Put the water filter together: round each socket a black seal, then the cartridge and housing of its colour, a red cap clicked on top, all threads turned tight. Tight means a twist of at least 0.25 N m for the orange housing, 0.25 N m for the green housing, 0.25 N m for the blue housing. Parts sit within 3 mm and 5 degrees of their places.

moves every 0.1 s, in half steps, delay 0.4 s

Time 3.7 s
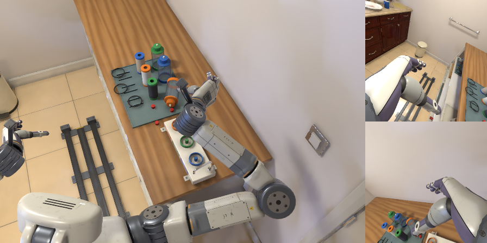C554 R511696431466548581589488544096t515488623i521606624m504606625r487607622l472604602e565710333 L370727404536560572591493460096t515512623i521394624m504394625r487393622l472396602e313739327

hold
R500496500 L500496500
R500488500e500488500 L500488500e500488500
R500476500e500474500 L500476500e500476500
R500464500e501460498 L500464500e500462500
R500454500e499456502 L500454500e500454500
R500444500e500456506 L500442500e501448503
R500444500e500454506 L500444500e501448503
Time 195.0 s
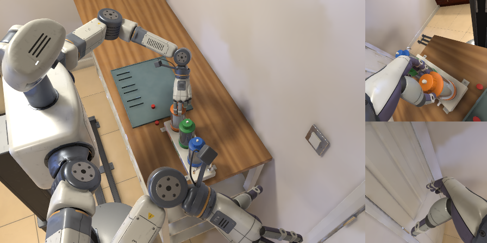C554 R545650300582548532542488410096t515488623i521606624m504606625r487607622l472604602e447663249 L497770464499600501474499597048t515485625i524422626m507421626r490460566l479461560e424698513

L501500498500430500500
L499502497498434499500e473516504
L499502497498430499500e468548500
L498502499500424500500e468572494
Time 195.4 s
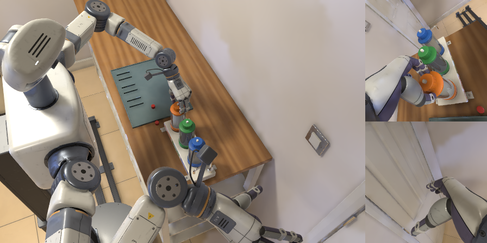C554 R545650300582548532542488410096t515488623i521606624m504606625r487607622l472604602e447664249 L497770464499600501430499572048t515485625i524422626m507421626r490460566l479461560e415692517

L501500503502418501500e479580487
L503500505503406499500
L503500503503394499500
L504500501501394498500
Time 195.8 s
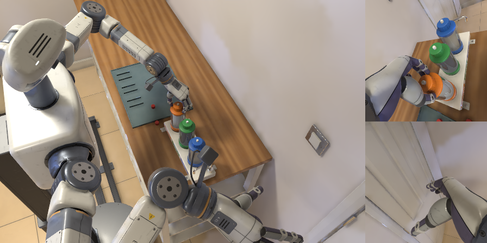C554 R545650300582548532542488410096t515488623i521606624m504606625r487607622l472604602e447664249 L496770464499600500404499526048t515485625i524422626m507421626r490460566l479461560e409698518

L503500499500406500500
L501500498502438501500
L500500500502472501500
hold
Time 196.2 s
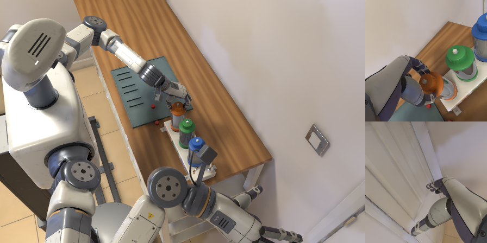C554 R545650300582548532542488410096t515488623i521606624m504606625r487607622l472604602e447664249 L497770464500600499408500460048t515485625i524422626m507421626r490460566l479461560e412712513

Lt500496500i500504500m500504500
Lt500494500i500506500m500506500
Lt501490499i499505499m500505499r500500499l500500499
Lt500495500i500506500m500506500r500499500l501500500
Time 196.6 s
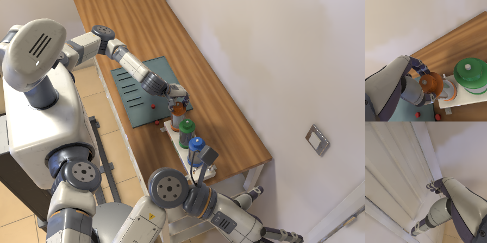C554 R545650300582548532542489410096t515488623i521606624m504606625r487607622l472604602e447664249 L497770464500600500418500443048t515485625i524422626m507421626r490460566l479461560e417716510

Lt500501500i500502500m500505500
Li500499500m500505500
Lt501491498i499504499m500503498r500500499
Lt502478495i499510498m499508497r500500497l500500498
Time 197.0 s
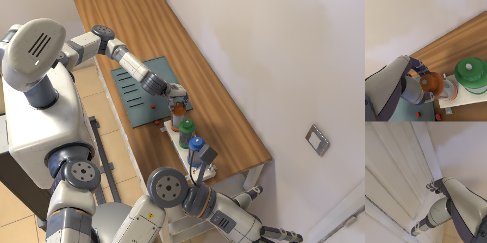C554 R545650300582548532542488410096t515488623i521606624m504606625r487607622l472604602e447664249 L497770464500600500418500443038t515480625i524428626m507427626r490460566l479461559e417716510

L499502497500502500500t503469492i499514497m499512496l500500497
L500500500500524500500t503470492i498514497m499513496r500500497
L500500500500554500500t503471491i498515496r500500497l501500497
L502502501499582502500
L500502500499600502500r500500497l500500498e453444533
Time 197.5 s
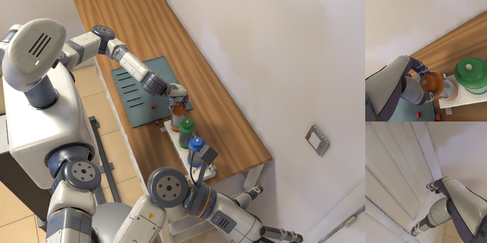C554 R545650300582548532542488410096t515488623i521606624m504606625r487607622l472604602e447664249 L497770464500600500418500443035t515479624i524429625m506429625r490459564l479461558e417716510

L500502500500602500500l500500498e469432530
L500502500498598499500r499500497l500500498e494418523
L500502500497590501500e518412516
L500502500497578501500t502472491r500499498l500499498e533414509
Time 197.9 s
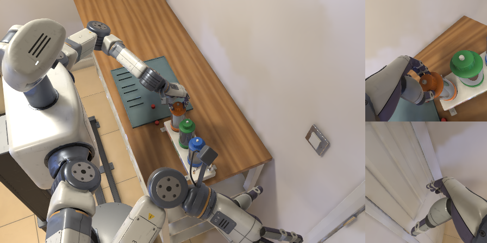C554 R545650300582548532542488410096t515488623i521606624m504606625r487607622l472604602e447664249 L497770464499600500402499479034t515478624i524429625m505429625r491460561l480461555e410709514

L500502500500568500500
L500500500500564500500
L500500500502568501500r499499499l500499499
L502500501500574500500
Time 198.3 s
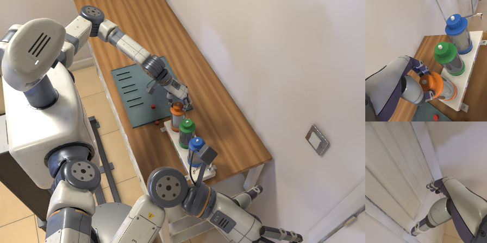C554 R545650300582548532542488410096t515488623i521606624m504606625r487607622l472604602e447664249 L497770464499600500409500542034t515478624i524429625m505429625r490460558l479461553e411693518

L500500500500580500500e536520487
L500500500500592500500t501472491m501513496r500498499l500499500
L500500500500604500500
L500500500499612502500e587516459
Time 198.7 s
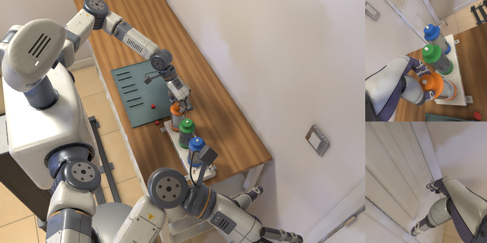C554 R545650300582548532542488410096t515488623i521606624m504606625r487607622l472604602e447664249 L497770464500600501441499581034t515478624i524429625m505429625r490458557l478459551e416692517

L500500500499614502500
L501500498502612501500
L500500500501614498500e588498445
L500498500500614500500
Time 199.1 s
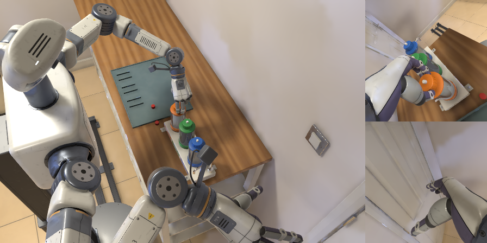C554 R545650300582548532542488410096t515488623i521606624m504606625r487607622l472604602e447664249 L497770464500600500494500600034t515478624i524429625m506429625r490457556l478458551e428697512

L500498500502612501500
L500498500502600501500e555490453
L500498500502586501500
L500498500500554500500
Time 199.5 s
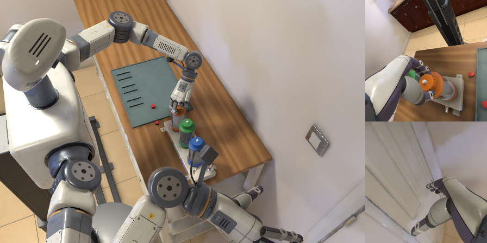C554 R545650300582548532542488410096t515488623i521606624m504606625r487607622l472604602e447664249 L497770464500600499565500576034t514478624i524429625m507429625r490457556l478458551e445697501

hold
L500498500501506498500
hold
hold
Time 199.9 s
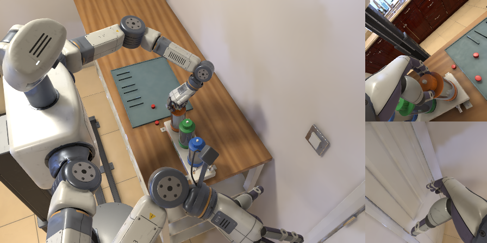C554 R545650300582548532542489410096t515488623i521606624m504606625r487607622l472604602e447663249 L497770464499600500598501519034t514478624i524429625m507429625r490457556l478458551e453695494

Lt501484497i499509498m500508498
Lt500499500i500501500m500501500
Lt500502500i500498500m500498500
Lt500503500i500496500m500496500
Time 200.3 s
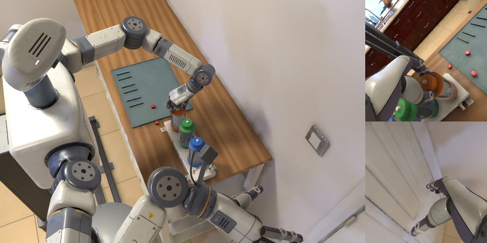C554 R545650300582548532542488410096t515488623i521606624m504606625r487607622l472604602e447663249 L497770464500600500599500516034t514478624i524429625m507429625r490457556l478458551e454695494

Lt500505500i500495500m500495500r500501502l500501501
Lt501504500i499496500m500496500r500502504l501502503
Lt501502500i499498500m500499500r500503505l501502506
Lt501500500r500501506
Lt500501500i500499500m500499500
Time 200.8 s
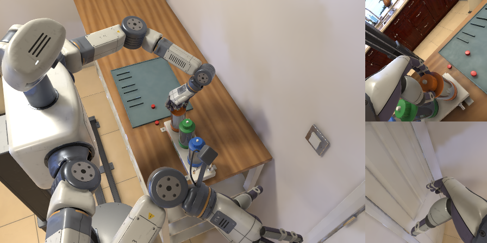C554 R545650300582548532542488410096t515488623i521606624m504606625r487607622l472604602e447663249 L497770464500600500599500516043t514482624i524425625m507424626r490457556l478458551e453695494

L500502500r500499503l500500502
L500504500500484500500r500500502l500500502
L500504500500456500500
L499502502500424500500r500501501e469504530
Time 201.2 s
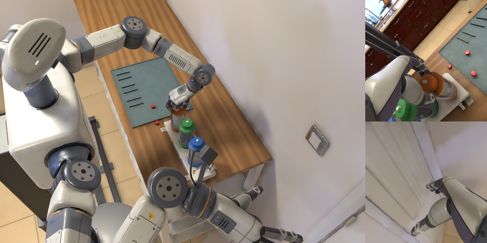C554 R545650300582548532542488410096t515488623i521606624m504606625r487607622l472604602e447663249 L497770464500600500599500516046t515484624i524422625m507423626r490459563l479460557e453695494

L497500501500398500500r500501501
L499500502500386500500m499500500
L500500500498382499500e417506559
L500500500498380499500
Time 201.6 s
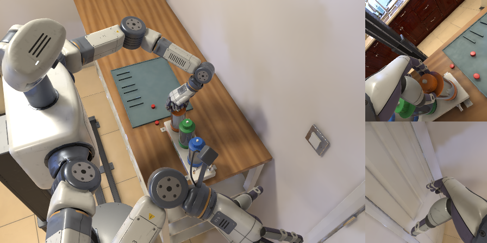C554 R545650300582548532542488410096t515488623i521606624m504606625r487607622l472604602e447664249 L497770464500600500591500541048t515485624i524422625m507421626r490459565l478461559e451696497

L498500499500380500500e403494557
L498500499500380500500
L500500500501382498500e412478543
L500500500501392498500e428466533
